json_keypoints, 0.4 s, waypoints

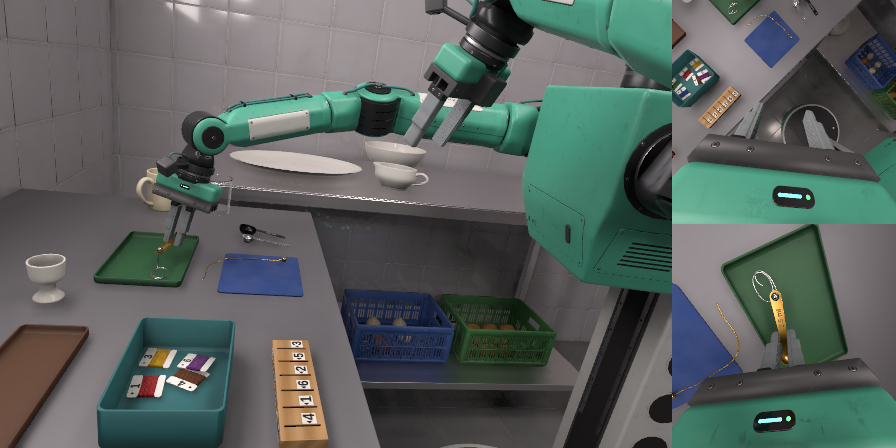R 825 -9 46, 21 12 -97, 98 -6 21, 10. L 413 142 315, 31 -31 -90, -69 -72 1, 60. Camera 529 775 376, -1 -95 -31, -99 -4 13
{"right": {"points": [799.8, -24.0, 162.6, 810.5, -8.5, 43.1, 840.0, -10.4, 49.3]}, "left": {"points": [375.4, 178.7, 422.4, 385.4, 112.6, 315.0, 441.0, 170.6, 314.5]}}

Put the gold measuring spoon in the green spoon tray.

{"right": {"points": [799.9, -24.4, 163.3, 811.6, -8.9, 44.1, 839.0, -10.7, 49.8]}, "left": {"points": [375.4, 177.1, 421.8, 385.3, 111.0, 314.3, 440.9, 169.0, 313.8]}}
